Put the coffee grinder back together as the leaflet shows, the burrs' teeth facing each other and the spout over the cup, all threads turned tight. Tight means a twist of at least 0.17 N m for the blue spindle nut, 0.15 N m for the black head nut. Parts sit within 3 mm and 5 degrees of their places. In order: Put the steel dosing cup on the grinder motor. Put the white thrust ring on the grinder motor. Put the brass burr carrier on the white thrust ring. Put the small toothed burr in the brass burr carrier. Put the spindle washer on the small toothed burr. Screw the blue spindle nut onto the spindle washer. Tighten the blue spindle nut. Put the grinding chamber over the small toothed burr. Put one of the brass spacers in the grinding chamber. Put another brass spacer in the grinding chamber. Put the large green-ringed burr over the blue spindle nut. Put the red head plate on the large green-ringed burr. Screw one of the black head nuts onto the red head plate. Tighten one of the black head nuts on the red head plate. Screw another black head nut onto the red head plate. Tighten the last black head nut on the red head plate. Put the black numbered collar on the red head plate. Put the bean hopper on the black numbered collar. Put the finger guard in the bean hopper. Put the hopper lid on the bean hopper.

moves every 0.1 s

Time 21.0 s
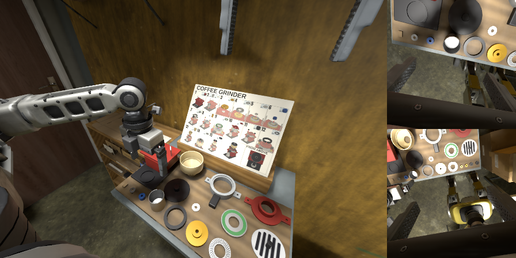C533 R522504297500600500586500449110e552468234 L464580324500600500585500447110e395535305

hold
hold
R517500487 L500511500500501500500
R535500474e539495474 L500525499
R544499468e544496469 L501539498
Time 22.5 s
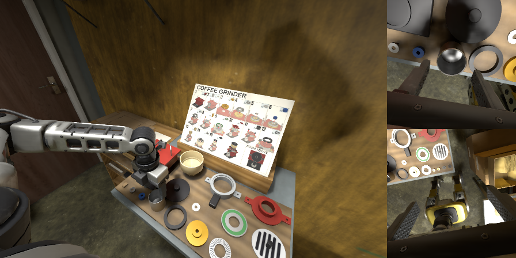C533 R558504270500600500586500449110e586471208 L464612324500600500584500446068e396541306

L500518500e502501503
L500522501
L500520501
L500517499
L500513500
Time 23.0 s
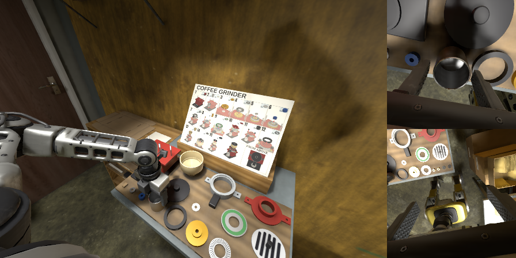C533 R558504270500600500586500449110e586472208 L464623324500600500584500446068e398543308

L500508500
L500504500
hold
hold
L500500500500500500460
L500500500500500500460
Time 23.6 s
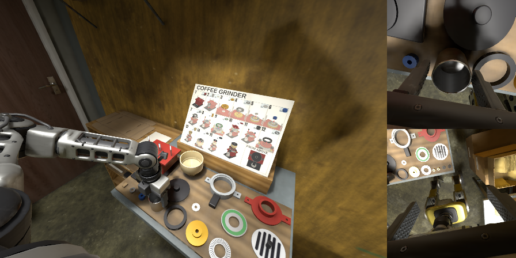C533 R558504270500600500586500449110e586472208 L464625324500600500584500446056e399544309

L500500500500500500460
L500500500500500500490
L500500500500500500490
L500500500500500500490
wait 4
R516500488 L500492500
R533500475e520512474 L499483502
R541500469e522515469 L494479511
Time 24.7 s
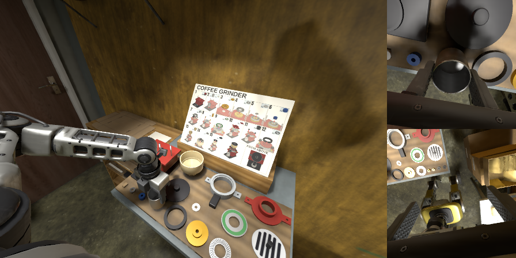C533 R568504263500600500586500449110e591474202 L464620324500600500584500446055e398542308

R540499470e520516472 L487481522
R538500472e519518474 L481486532
R538500472e516518475 L478491536
R539500471e507513471 L477495537501499500500
R532500477e499506474 L478497535
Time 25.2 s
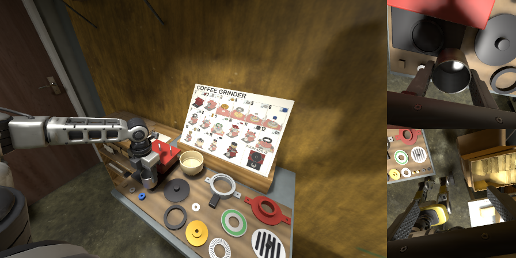C533 R588504248499600500586501449110e599483187 L453614342500600500585500447055e395539305

R515500488e498501487 L486499522
hold
hold
R501500500
hold
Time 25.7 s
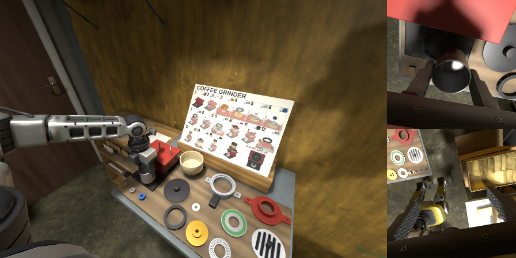C533 R591504246500600500586500449110e599484183 L451614346500600500585500447055e395539305

hold
L493495512
L487492523499501500500
L488504520
L494518510
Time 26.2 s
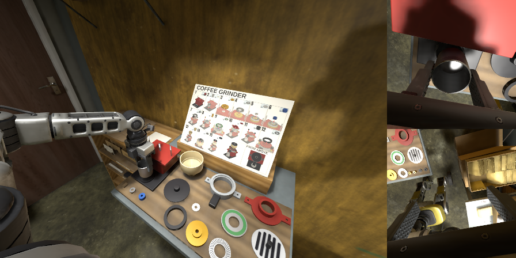C533 R591504247500600500586500449110e599484183 L447615353500600499584499446055e396539306

L497516504
hold
hold
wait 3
L500501500
L501502500501500500500
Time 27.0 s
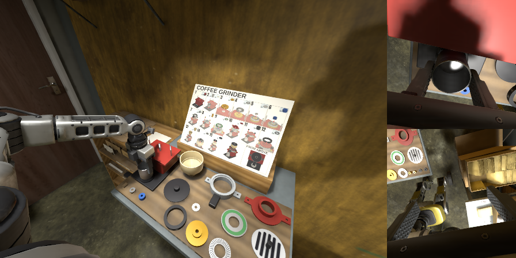C533 R591504246500600500586500449110e599484183 L446618354500600500584500446055e397540307

L501504500
L500505500
L499505500
L500505500
L500505500
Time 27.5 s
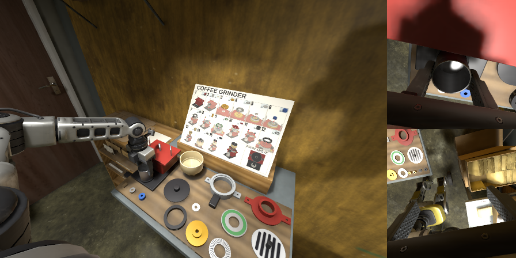C533 R590504246500600500586500449110e599484183 L446621354500600500584500446055e397541307

L500503500
L500502500
hold
hold
L500500500
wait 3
L500500500500500500510
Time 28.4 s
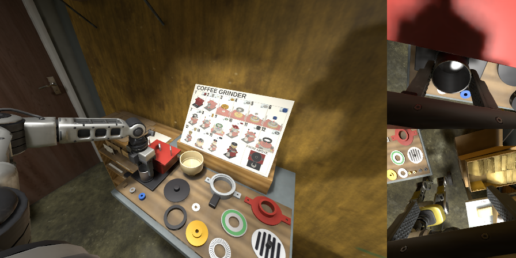C533 R591504246500600500586500449110e599484183 L446621354500600500584500446055e397541307

hold
hold
hold
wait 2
L500491500
L501480499
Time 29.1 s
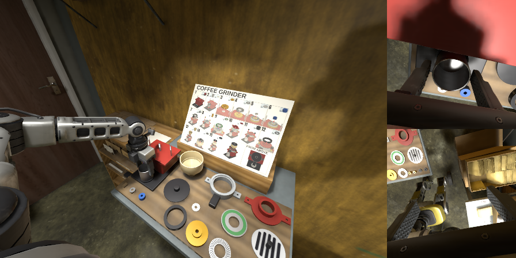C533 R591504247500600500586500449110e599484183 L446618354500600500584500446065e397541307

L507471495
L515469491
L529481483
L541496476
L546506472
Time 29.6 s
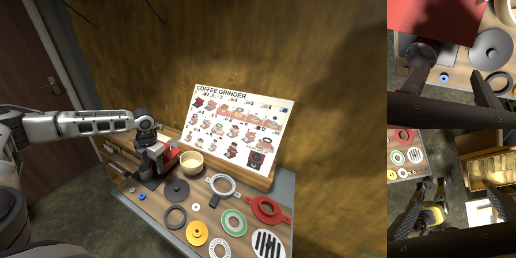C533 R591504247500600500586500449110e599484184 L461609345500600501584500446065e398540309

L546509472500500499477
L546512472e526509520
L546513472e531511521
L546514473
L544515473
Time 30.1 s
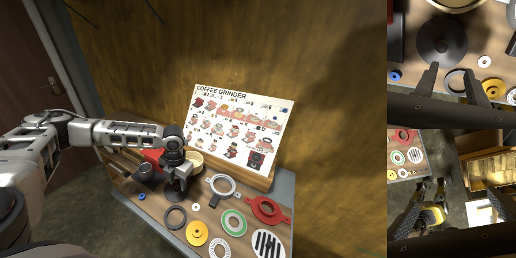C533 R591505247500600500586500449110e599484183 L486616330500600501584500446042e413547319

L538514476
L532512480
L525510485499499500500
L518507489
L509504494
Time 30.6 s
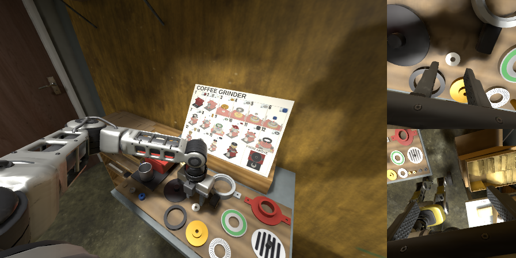C533 R591505246500600500586500449110e599484183 L500621321500600500585500447042e428554324

hold
hold
hold
L500509500
L500518500
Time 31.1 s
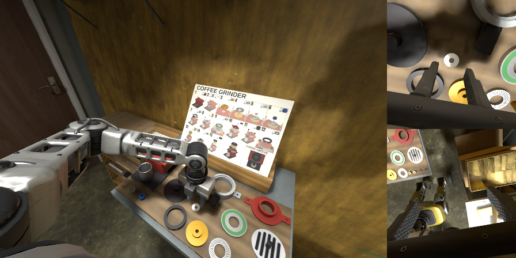C533 R591505246500600500586500449110e599484183 L500624321500600500585500447042e429555324

L500522500
L500521501
L500517500e503503500
L500512500e502502500
L501507500
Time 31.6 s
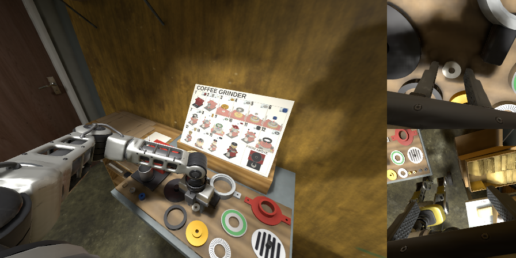C533 R591504246500600500586500449110e599484183 L500633321500600500585500447042e430558324

L500504500
hold
hold
L500501500500500500460
L500501500500500500460
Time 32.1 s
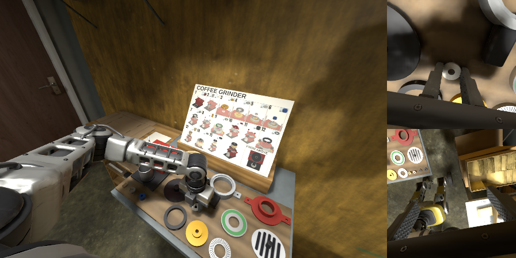C533 R590505247500600500586500449110e599484184 L500634321500600500585500447028e430559323

L500501500500500500472
hold
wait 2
L498491502
L495480506
L489471515
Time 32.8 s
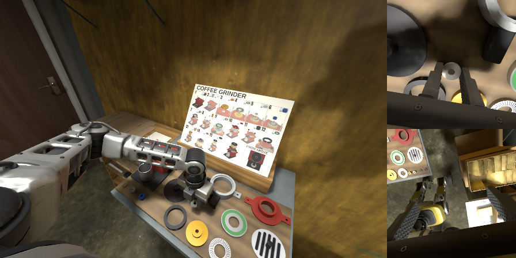C533 R591505246500600500586500449110e599484183 L498628323500600500585500447029e429557323

L483466523
L478464529
L476463532
L474463534
L473464535
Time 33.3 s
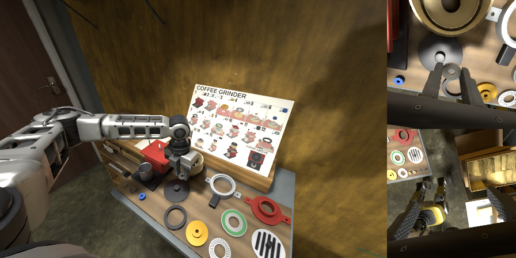C533 R591505246500600500586500449110e599484183 L486608340501600500585499447029e417547321

L473466536
L472468537
L471470538e492485497
L470473539
L469479541
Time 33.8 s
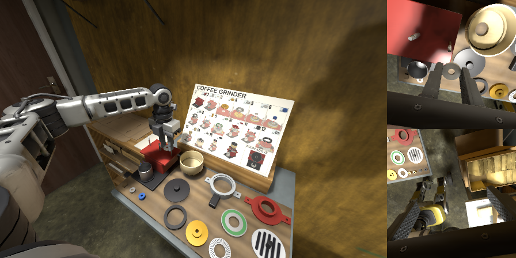C533 R591504246500600500586500449110e599484184 L470592361501600500585499447029e411539319

L469487541
L474503534
L481517525
L490523514
L496520506
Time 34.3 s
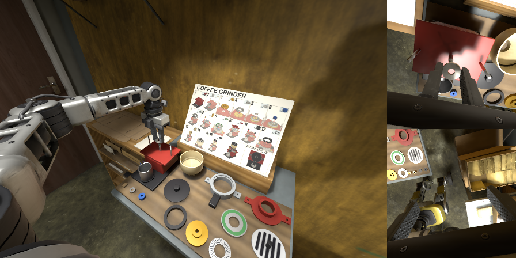C533 R591504247500600500586500449110e599484183 L459597374500600500585499447029e412540320

R500500500 L499512502
L500504500
hold
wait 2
L500501500
L500502500
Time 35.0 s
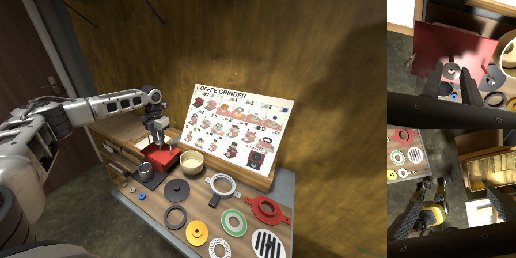C533 R590504247500600500586500449110e599483184 L459599374500600500585500447029e412541320

L500504500
L500506500
L500506500
L500506500
L501506500
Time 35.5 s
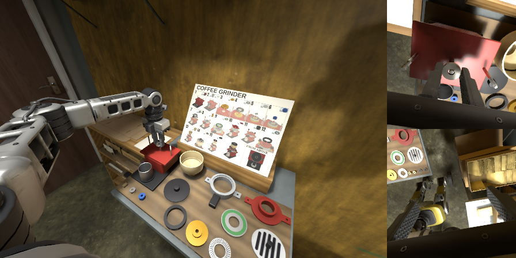C533 R590504247500600500586500449110e599483184 L459601374500600500585500447029e412542320

L501506500
L500505500
L499505500
L499506500
L500505500
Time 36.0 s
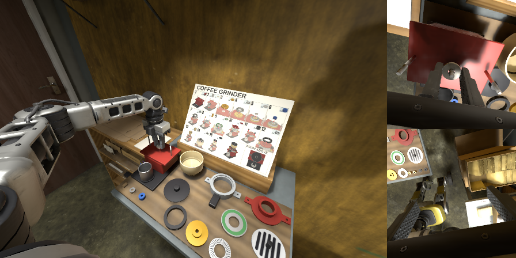C533 R590504247500600500586500449110e599483184 L459604374500600500585500447029e413543320

L501503500
L500502500
L500503500
L500505500
L500506500
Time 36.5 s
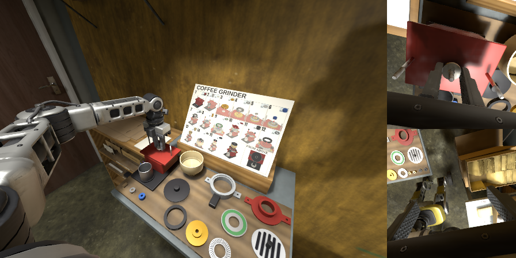C533 R590504247500600500586500449110e599483184 L459606374500600500585500447029e413543320

L500506500
L500505500
L500505500
L500506500
L500506500
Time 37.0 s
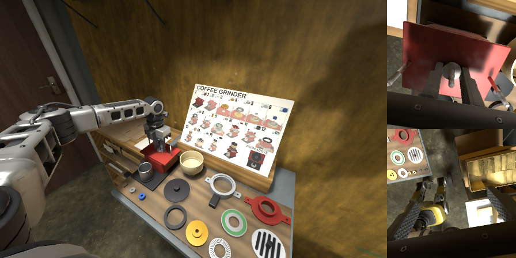C533 R590504247500600500586500449110e599483184 L459610374500600500585500447029e413544320

L500504500
hold
L500501501
L500501500
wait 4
L500501500500500500511
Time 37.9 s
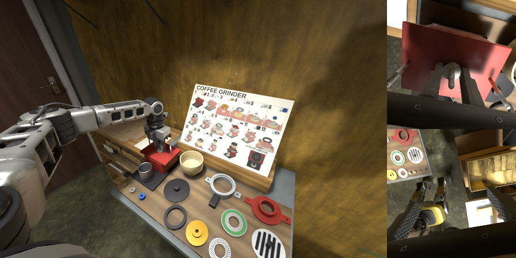C533 R590504247500600500586500449110e599483184 L459610375500600500585500447029e413544320

hold
L499501500500501500500
hold
hold
L499490500
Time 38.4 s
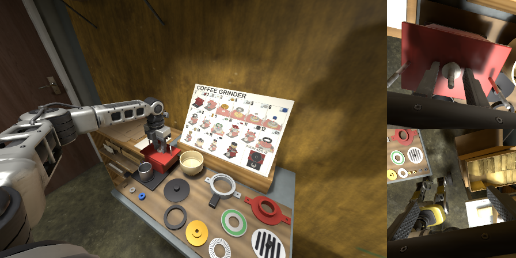C533 R590504247500600500586500449110e599483184 L459610375500600500584500446039e413544320

L500478500500499500500
L502465498500496499500
L504459494500493500500
L510458483500492500500
L516464471500491500500
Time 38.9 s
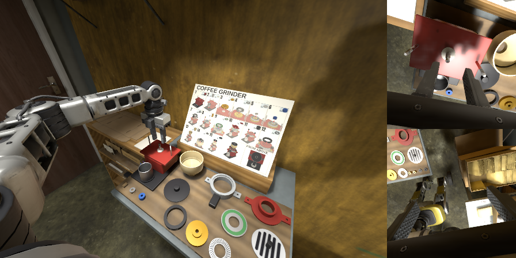C533 R591504247500600500586500449110e599483184 L462592371500600500589500453040e411540319

L521479461500491500500
L525495455499491500540
L526507453499490500540
L526514453499490500532e500501500
L526519454499491500500
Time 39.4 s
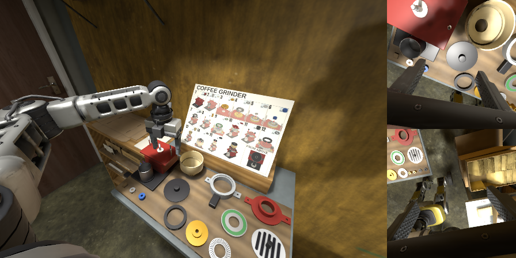C533 R590504247500600500586500449110e599483184 L474589348500600501595500470087e409539317

L526522455499491499500
L524525456499491499500
L523526457500491500500
L523527458500490500500
L523528459500490500500
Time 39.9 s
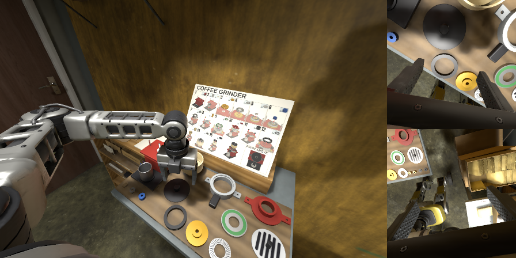C533 R591504247500600500586500449110e599484184 L487603324500600501599500487087e415545321

L523529459499491500500
L522529460499491499500e527520507
L519527465500491499500e525519505
L516523471500491500500e523517504
L512517478500490500500e518516501
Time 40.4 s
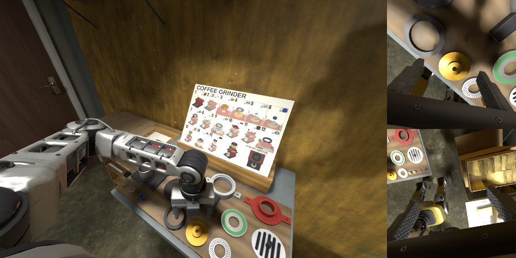C533 R590504247500600500586500449110e599484184 L498618304500600500600500504087e429556324

L508512485500491500500
L504506492500495500500
hold
L500500500
hold
L500502500
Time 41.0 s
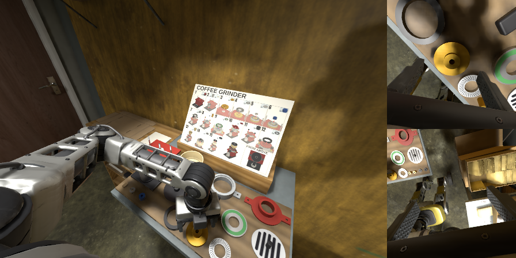C533 R590504247500600500586500449110e599484184 L500621300500600501599500513087e433560324

L500509500
L500517500
L500522501
L500521500
L501517500
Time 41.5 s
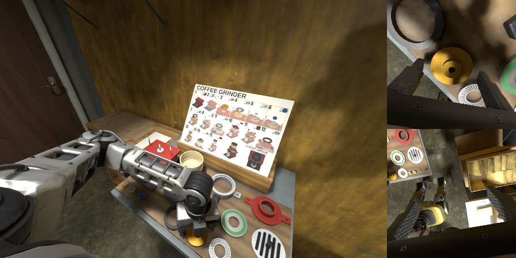C533 R590504247500600500586500449110e599484184 L500629300500600500599500513087e433563322

L500512500
L500508500
L500504500
hold
hold
